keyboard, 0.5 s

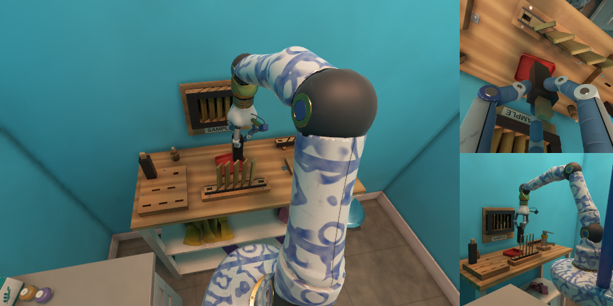R 36 509 525, -2 100 2, -99 -1 -17, 22, tips 0 -15 145, 19 10 146, -19 11 146. Base. Camera 708, 0 74 67, 100 0 0

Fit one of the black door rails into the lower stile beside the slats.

> d85 f4 s9 x14 index -1 0 0
